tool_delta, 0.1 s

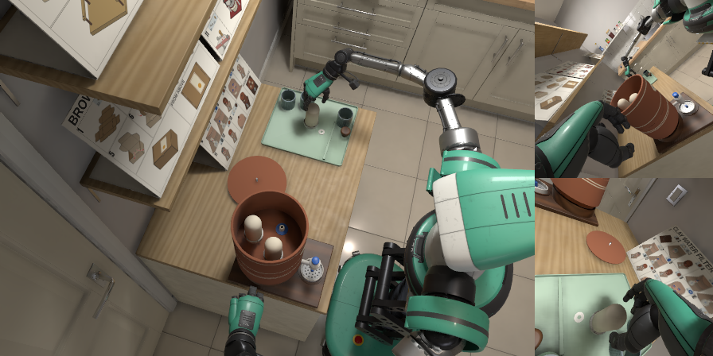R 171 1426 988, 1 100 1, -89 1 -46, 39, tips 15 10 124, 15 84 126, 6 44 74, -10 40 66, -22 39 59. L -45 1168 208, -11 95 29, -24 26 -94, 24, tips 15 -27 124, 23 -67 125, 6 -66 125, -10 -40 66, -22 -40 59. Base. Camera 1556, 0 90 43, 100 0 0

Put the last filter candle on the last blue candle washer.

R500502505500500500501t499501500i500500500m500500500r500500500l500500500 L500500500500500500499t500499500i500500500m500500500r500500500l501500499 B500500500
